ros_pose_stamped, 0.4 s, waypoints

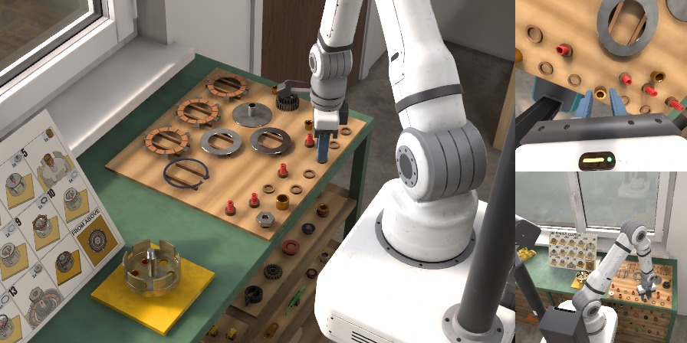R 375 -259 37, 0 1 -100, 49 -87 -1, 31. Base. Camera -191 1011 1192, 37 -65 -66, -86 -51 2
pose: {position: {x: 0.3748, y: -0.2586, z: 0.0372}, orientation: {x: -0.967, y: -0.254, z: -0.002, w: 0.007}}
gripper: {position: 0.0308}
base: {forward: 0.0000, left: 0.0000, turn_left: 0.000}

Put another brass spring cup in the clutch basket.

pose: {position: {x: 0.3749, y: -0.2575, z: 0.0330}, orientation: {x: -0.967, y: -0.254, z: -0.002, w: 0.006}}
gripper: {position: 0.0108}
